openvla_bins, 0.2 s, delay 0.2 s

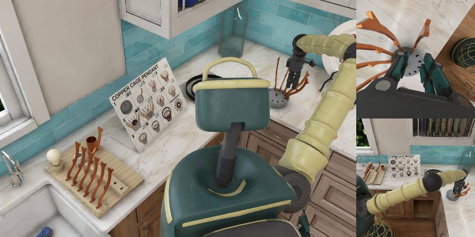R 598 -185 1702, 3 76 64, -49 57 -66, 34. Base. Camera 1143, 1 -75 -66

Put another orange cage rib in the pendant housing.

86 128 110 128 116 117 50 128 128 128
